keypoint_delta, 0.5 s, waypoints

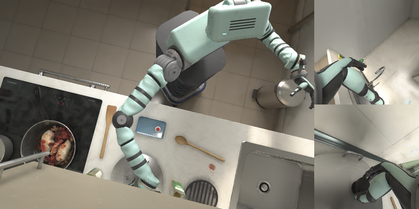R -115 987 -316, -1 100 0, -85 0 -53, 39, tips 12 9 104, 18 61 106, 3 61 105. L 650 830 98, -54 -17 -82, -84 7 54, 81, tips 13 10 103, 18 -89 104, 3 -89 105. Base. Camera 1046, 0 100 10, 100 0 0

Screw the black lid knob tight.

R504500499446499537554501465t500501500i500508500m500508500 L500500500 B500500500
